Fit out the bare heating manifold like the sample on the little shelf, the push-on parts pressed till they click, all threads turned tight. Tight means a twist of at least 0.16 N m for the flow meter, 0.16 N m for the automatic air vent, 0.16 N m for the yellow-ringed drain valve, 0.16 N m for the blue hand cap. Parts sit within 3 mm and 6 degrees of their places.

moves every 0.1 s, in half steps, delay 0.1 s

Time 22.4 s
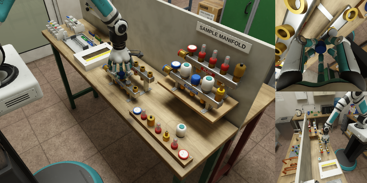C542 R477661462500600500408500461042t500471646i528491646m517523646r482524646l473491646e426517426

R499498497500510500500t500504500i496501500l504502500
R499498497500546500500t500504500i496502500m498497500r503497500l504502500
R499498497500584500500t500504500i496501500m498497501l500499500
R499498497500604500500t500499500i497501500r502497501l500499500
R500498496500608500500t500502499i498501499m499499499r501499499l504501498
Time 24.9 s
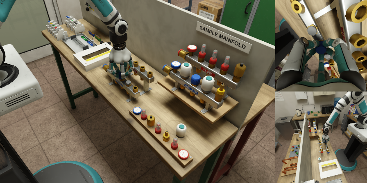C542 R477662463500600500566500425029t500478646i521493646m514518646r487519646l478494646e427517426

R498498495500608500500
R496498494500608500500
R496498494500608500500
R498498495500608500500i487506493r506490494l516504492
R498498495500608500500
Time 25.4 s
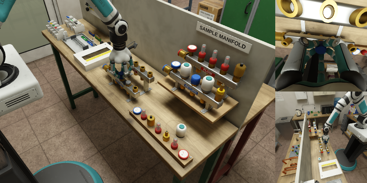C542 R477662462500600500473500404029t500477646i520493646m514518645r487519646l477493646e427517426

R498498495500582500500
R497496497500538500500
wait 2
Rt500507497i491504495m494494496r505493496l512503494
Rt500502499i497501499m498498499r501498499l504501499
R497498497500498500500t500499500i501500500m500501500r500501500l499500500
R497498497500490500500m500501500
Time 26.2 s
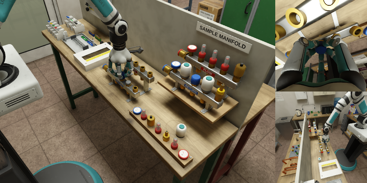C542 R477662462500600500433500426030t500477646i521493646m514518646r487519646l477493647e427517426

R497498497500452500500t500499500i501500500m500501500r499501500
R497498497499414502500m500501500l499500500
R499498497499396502500t500497500i503499500m502503500r498503500l497499500
R499498497500392500500t500497499i503498499r498502500l496499500
R499498497500392500500l497499500
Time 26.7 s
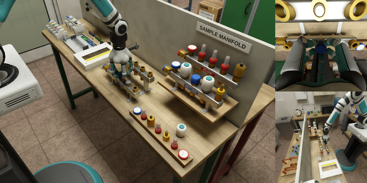C542 R477661462500600500479500402035t500474647i524493647m515520646r485521646l475493647e427517426

R499498497500392500500i503499500r499501500
R501498498500392500500m501501500
R501498498502392501500t500500501
R501498498502392501500m501502501r499501501l500499500
R499498497500392500500t500499501
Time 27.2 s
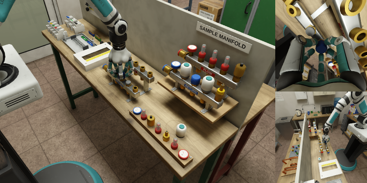C542 R477661462500600500570500429040t500471646i527491646m516522646r484523646l472492647e427517426

R499498497500392500500
R499498497500392500500
R499500497500392500500
R499500497500392500500
R501498498500392500500
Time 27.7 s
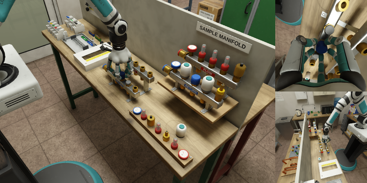C542 R477661462500600500598500520043t500470647i527491646m517524647r483524647l472491647e427517426

R501498498500392500500
R499498497500392500500
R499498497500392500500
R499498497500392500500
R499498497500392500500
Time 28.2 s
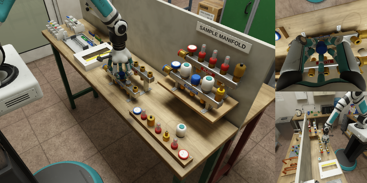C542 R477661462500600500537500593043t500470647i527491646m517524647r483524647l472491647e427517426

R499498497500392500500
R499498497500392500500
R501498498500392500500
R501498498500392500500
R499498497500392500500
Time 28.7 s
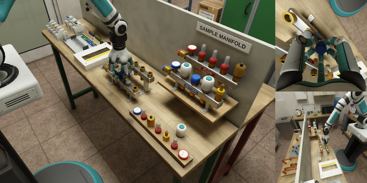C542 R477661462500600500442500582043t500470647i527491646m517524647r483524647l472491647e427517426

R499498497500392500500
R499498497500392500500
R499498497500392500500
R499500497500392500500
R499498497502418501500
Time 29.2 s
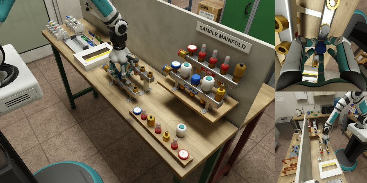C542 R477661462500600500400500506043t500470647i527491646m517524647r483524647l472491647e427517426

R499498497502462501500
hold
hold
Rt500503500i499500501m499498500r501498500l503501500
Rt500505500i496501501m497495500r503495500l505502500
R501498498500502500500t500506500l505502500
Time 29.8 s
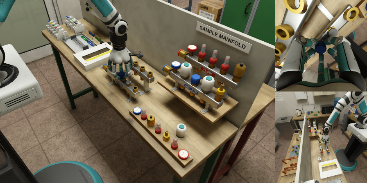C542 R477661462500600500408500461042t500471647i527491646m517523647r483524647l473491647e427517426

R501498498500510500500t500505500i495502500m496495500r503495500l505502500
R499498497500546500500t500502499i497501498m498498498r502497498l504501498
R500500496500584500500t500504497i493502496m496495496r504494496l508502496
R500500496500604500500t500508495i490503494m493492494r506491494l512503493
R500498496500608500500t500509495i489504494m493490494r507490494l514503493
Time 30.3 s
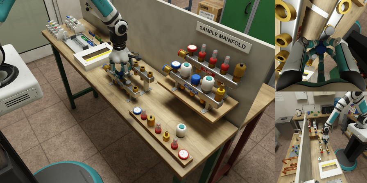C542 R477662462500600500400500492031t500476646i522493646m514518646r486519646l477493647e427517426

R500496496500608500500t500509496i488504495m492489494r508489494l515503493
R500496496500608500500i489504495l515503493
R500496496500610500500
R500496496500610500500
R500496496500608500500
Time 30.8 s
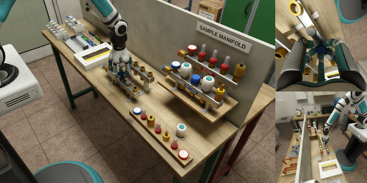C542 R477662462500600500439500579029t500477646i521493645m513518646r487519646l477494646e427517426

R500496496500608500500r507488493l515502493
R500496496500608500500
R500496496500608500500
R500496496500608500500
R500496496500608500500
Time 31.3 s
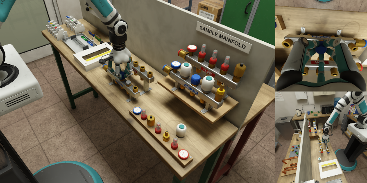C542 R477662462500600500533500594029t500477646i521493645m513518646r487519646l478494646e427517426

R500496496500610500500
R498496495500610500500
R498496495500608500500
R498496495500608500500
R498496495500608500500
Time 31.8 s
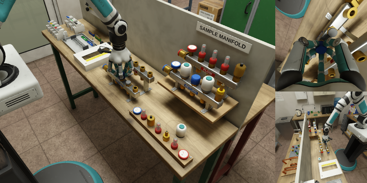C542 R477662462501600500597499524029t500477646i522493646m513518646r487519646l478494646e427517427

R498496495500608500500r505488493
R498496495502608501500
R498496495502608501500
R498496495499608502500
R498496495499610502500
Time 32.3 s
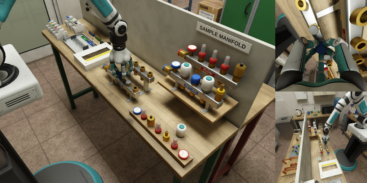C542 R477662462500600500573500432029t500477646i522493646m514518646r487518645l478493646e427517426

R498496495500610500500
R497496497500608500500
R497496497500608500500
R499496497500608500500
R499496497500608500500
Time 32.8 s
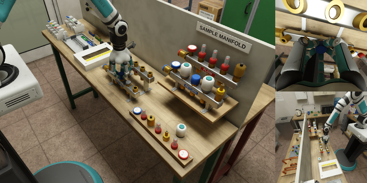C542 R477662462500600500482500402029t500477646i522492646m513517646r487518645l478493646e427518426

R499496497500582500500i489506494m492491494r505489494l515502492
R499496497500538500500
Rt500508496i491504495m494493495r504491496l513501494
Rt500506497i493503497m496494497r503494497l511501495
R499496497500500500500
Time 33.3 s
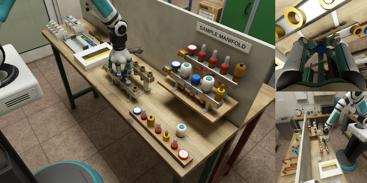C542 R477662462500600500432500426029t500477646i522493646m513518646r486517645l478492646e427518427

hold
Rt500505498i495502498m497496498r502495498l508501497
Rt500501499i498501499m499499499r501499499l502500499
R499496497500498500500t500499500i501500500m500501500r500501500l499500500
hold
R499498497500488500500t500499500m501501500r499501500
R499498497500452500500i501500500l499500500
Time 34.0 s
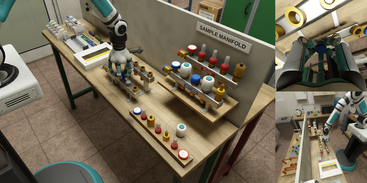C542 R477662462500600500434500425032t500475646i523492646m514519646r486519646l476492647e427518427

R499498497500416500500t500497500i503499500m502502500r498502500l497499500
R499498497500400500500t500497500r498502500
R499498497500398500500
R501498498500396500500i502499500m502502500r499502500
R501498498500396500500m502502500r499502500l499500500
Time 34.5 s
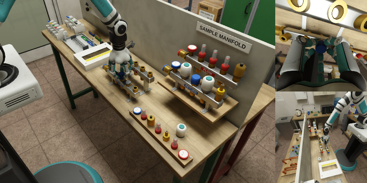C542 R477662462500600500506500400038t500471646i526492646m515521646r483521646l473491647e427517427

R499500497499396502500m502502500r499502500
R499500497499396502500i501500500l499500500
R499498497500396500500r500502501
R500498496502396501500
R500498496502396501500t500499500
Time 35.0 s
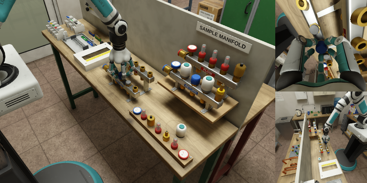C542 R477662462500600500585500447042t500471646i528491646m517523646r483524646l472491647e427518427

R501498498500398500500
R499498497500398500500
R499498497500396500500
R499498497500396500500
R501498498500396500500
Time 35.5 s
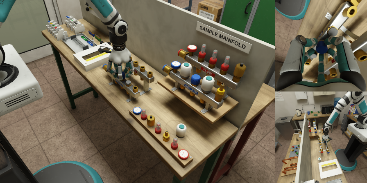C542 R477662462500600500592500539043t500470646i528491646m517523646r483524647l472491647e427518426

R499498497500396500500
R499498497500398500500
R499498497500398500500
R501498498500396500500
R499498497500396500500
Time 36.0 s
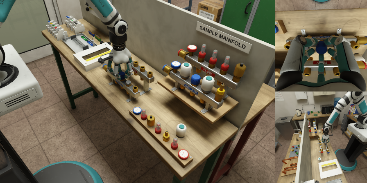C542 R477662462500600500522500597043t500470646i528491646m517523646r483524647l472491647e427518426

R499498497500406500500
R499498497500442500500
hold
hold
Rm500501500r500499500l501500500
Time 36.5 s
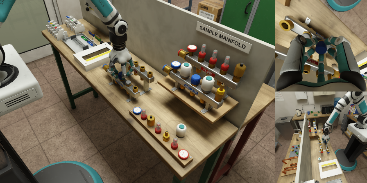C542 R477662462500600500469500595043t500470646i528491646m517523646r483524647l472491647e427518426

Rt500503500i497501500m498498500r502496500l504501500
Rt500507501i496501501m496495501r503495500l505502500
R499500497500502500500t500507501m495493501r503495500l505502500
R499500497500504500500t500505500i495501500m497496500r504495500l505502500
Rt500504499i494502499m499499499r501499499l503501499
R499498497500508500500t500507496i491503495m494492495r506492495l509503495
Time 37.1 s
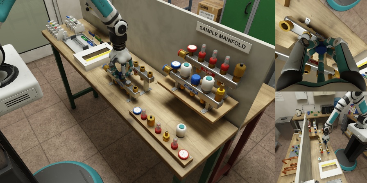C542 R477662462500600500471500596032t500477647i523492647m515519648r485520648l477492647e427518427

R499500497500538500500t500514493i483506490m487483489r512484489l519506489
R499498497500572500500t500519489i476508484m482477483r517477483l526508483
R499496497501588498500t500521488i474509482m480475480r518474480l529509481
R499496497501590498500t500520488i475509483m481476481r517475481l527509482
R500496496502590501500t500522486i473511480m479474477r518472478l530510479
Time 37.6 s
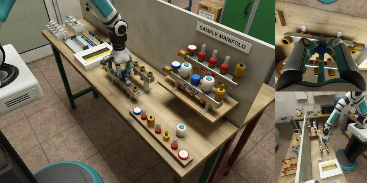C542 R477662462500600500522500598028t500479646i520493645m514518646r487519646l479493646e427518427

R501496496502592501500i473511481m479474478
R501496496500592500500m479473477
R501496496500590500500t500522486i472511479r518471477
R501496496500590500500m478472476l531510478
R501496496500590500500
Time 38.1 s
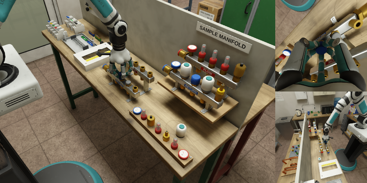C542 R476662462500600500587500550028t500480646i520493645m514518646r487519646l479493645e427518427

R500496496500580500500
R500496496500564500500
R500496494500536500500
hold
R500496494500502500500i472513479m477473476r517470477l530510479
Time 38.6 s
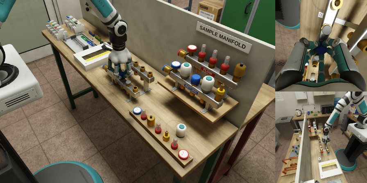C542 R477662462500600500600500497028t500480646i520492645m515518646r488519646l479494645e427518427

hold
hold
R500496494500518500500
R500496494500536500500
R500496494500528500500
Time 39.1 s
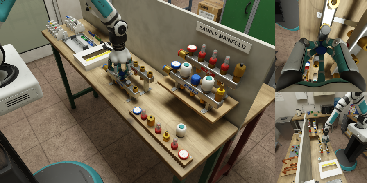C542 R477662462500600500599500488028t500480646i520492645m515518646r488519646l479494645e427518427

Ri472514479m476474476r515470477l530509479
hold
hold
R500496494500516500500
R500496494500528500500
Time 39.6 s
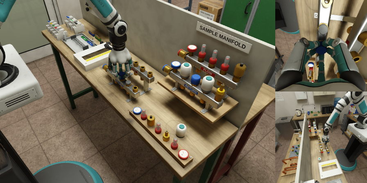C542 R477662463500600500598500479028t500480646i520492645m515517646r488519646l479494645e427518427

R500496494499522502500i473515479r515469477
hold
R500496494500502500500
hold
hold
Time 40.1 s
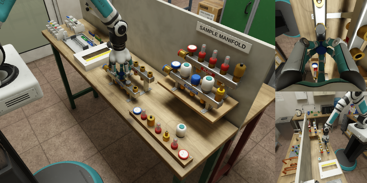C542 R477662463500600500594500467028t500480646i520492645m515517646r488519646l479494645e427518427

R500496494500510500500t501522486i473516479m475475476r514468477l531508479
R500496494500518500500
R500496494500516500500
hold
hold
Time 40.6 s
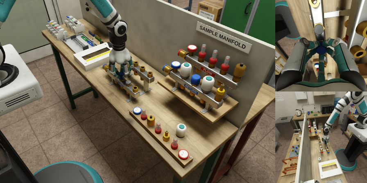C542 R477662463500600500591500459028t500480646i520492645m514518646r488519646l479494645e427518427

Rt501517490i478510485m481479483r513477484l524506485
Rt500506497i492505496m493493496r504491496l509502496
R500496494499504502500t500499500i500501500m500500501r499500500l500500501
R500492494i500501500m500501500l499500500
R500476496i500501499r499500499
R500460494500498500500t500500499i500501499m499501499r499500500l499500499
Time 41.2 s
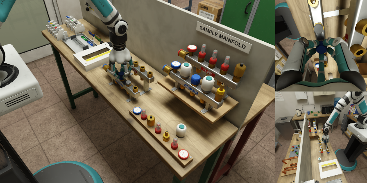C542 R477661462500600500590500457032t500477646i523491647m517519647r487520646l478493646e427518426

R506454485501490498500t500498499i501500499m501502499r498502500l497499499
R510462474500480500500t500495500i504499500m502504499r497503500l496499500
R514474467500472500500t500495501i504499501m502504500r497503500l496499501
R516486463500466500500i504500501l497499501
R516492461500462500500t500498501m500502501
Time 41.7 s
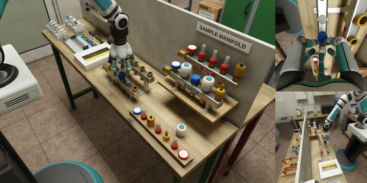C542 R479652457500600500596500472039t500473646i525491646m517522646r484523646l474492646e423513421

R516494461500462500500
R516496461500462500500t500499500
R516498461500462500500
R516498461498462499500
R516498461498462499500
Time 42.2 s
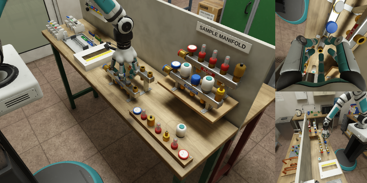C542 R484652447500600500600500507042t500471647i527491646m517524647r484523646l473492646e425512417

R516498461500462500500
R516500461500462500500
R516500463500462500500
R516500463500462500500
R516502461500462500500
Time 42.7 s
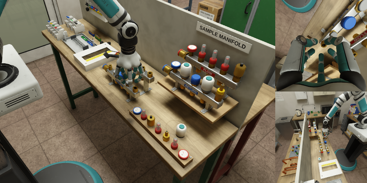C542 R488652438500600500591500541042t500471647i527491646m517524647r484523646l473492646e427512412

R515502461500464500500
R515502461500464500500
R516502463500462500500
R516504463499462497500
R516504463499462497500
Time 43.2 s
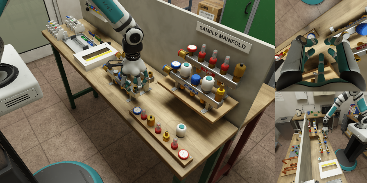C542 R493653428500600500571500570042t500471647i527491646m517524647r484523646l473492646e430513408

R515502461500462500500
R516502461500462500500
R516504461500462500500
R516506463500462500500
R513508464500462500500
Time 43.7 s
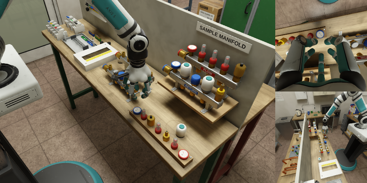C542 R498654418500600500543500590042t500471647i527491646m517524647r484523646l473491646e432514404

R513508464498462499500
R516508463498462499500
R515512465500464500500
R512520468500470500500
R510526474501476498500
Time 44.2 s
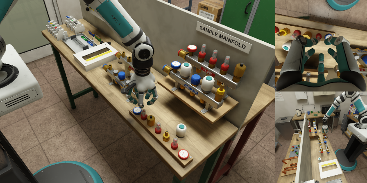C542 R502658409499600500510500600042t500471647i527491646m517524647r484523646l473491646e436517400

R506522485
R500516496500496500500
R498506499
hold
hold
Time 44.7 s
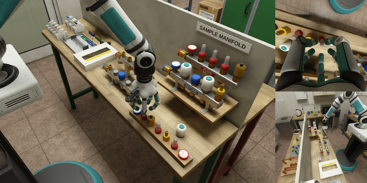C542 R503662406500600500502500600042t500471647i527491646m517524647r484523646l473491646e440520399

R496500499t500502500i499500500m499498499r500499500l501500500
R497502501t500505500i496501500m497495499r502497500l504501500
R497504501m497496500
Rt500505500i496501500m497497500r502497500l504501500
R498502499t500504500i496501500m497497500r502497500l504501500
R496502499i496501500m498497500r502497500l504501500
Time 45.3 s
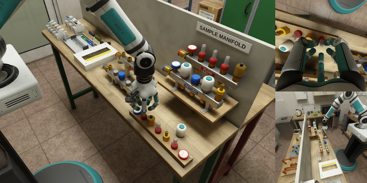C542 R503663406500600500502500600032t500477647i523492646m514520647r485520646l477493646e440520399

R497502501t500502500i497501500m498497500r502497500
R497502501t500505498i493502497m496494497r504494497l507502497
R498504499t500501500i499500500m499499500r500500501l501500500
R498508499i500500501r500500501
R498518499t500498501
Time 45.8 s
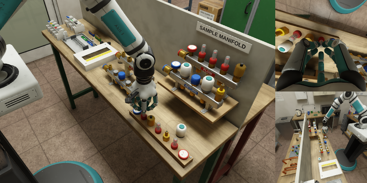C542 R503664407500600500502500600022t500481646i518494645m511515646r488516646l482494645e441521399

R498528499l499500501
R498530499
R498522499
R498512499
R498502499
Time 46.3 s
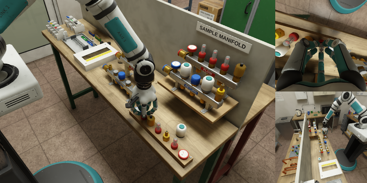C542 R503671407500600500502500600025t500480647i519493647m511516646r488517647l481494647e444525400

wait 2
Rt500503500i496502500m498497500r502497500l504501500
Rt500505500i495502500m497496500r503496500l505502500
R498498499500498500500t500505500i494502500r503496500l505502500
Rt500505500i494502500m497496500r503495500l506502500
R498498499500498500500t500505500m497496500r503495500
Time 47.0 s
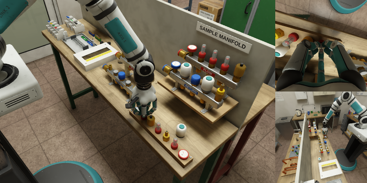C542 R503671407500600500501500600017t500484647i515495647m509513647r490514647l485495647e445525400

R498496499500498500500t500502498i495502497m497496497r503496497l505502497
R498480499t500506495i489503492m493491492r507491492l511504492
R497462501501498498500t500509493i485505489m490487489r510487489l516505489
R493446519501492498500t500510494i485505489l516506489
R489440541500484500500i485505490
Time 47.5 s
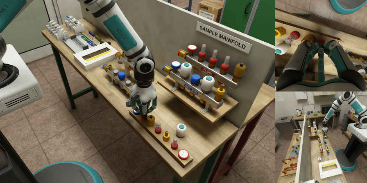C542 R503667407500600500499500600011t500487645i512496646m508511645r491511646l487495646e442523399

R486438565499474502500t500505497i490504494m493492494r507491494l511504493
R483438579500468500500
R481440585500464500500
R479444586500464500500l511505493
R479448590500464500500t500506497m493491494l512505493
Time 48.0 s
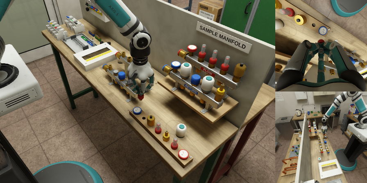C542 R499652424500600500476500597011t500487645i512496646m508511645r491511646l487495646e432514406

R481452591502464501500m493492494l511505493
R480456593502464501500
R480460593500464500500t500507496i488504493m492491493r508490493l513505492
R480462595500466500500t500506497i490503494m493492494r507491494l511505493
R479466597502466501500
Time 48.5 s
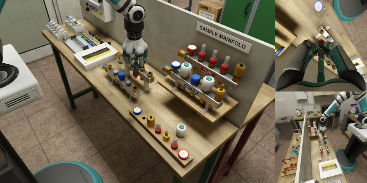C542 R494640449501600500445501584011t500487645i512496646m508511645r491511646l487495646e424511415

R479470597502464501500
R479476597502464501500
R479484597500466500500
R481492591500468500500
R484508571502478501500
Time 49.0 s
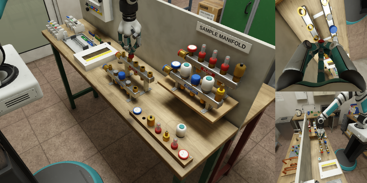C542 R489633475501600500421501562011t500487645i512496646m508511645r491511646l487495646e421513424

R490518545502488501500
R495518519i489504494m492492494l512505493
R499512502
R500506496
Ri489504493r507490493
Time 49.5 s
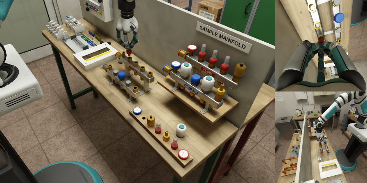C542 R486636487500600500415500552011t500487645i512496646m508511645r491511646l487495646e422517431

hold
hold
R499506497
R499514497
R499520497
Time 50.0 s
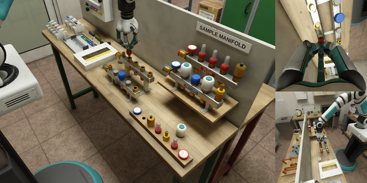C542 R486637487500600500415500553011t500487645i512496646m508511645r491511646l487495646e423517431

R499520497
R500518496
R500514496500506500500
R500508496500544500500
R497504497500584500500t500507496m492491493r508490493l513505492
